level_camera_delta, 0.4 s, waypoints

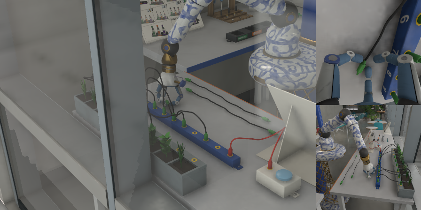R -13 1009 1890, -10 97 -21, -98 -14 -17, 27, tips 0 -22 132, 18 10 131, -18 10 131. Base. Camera 1013, -2 47 88, 100 5 0

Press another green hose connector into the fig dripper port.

R501508500500500500494t500503501i497498501m503499501 B500500500
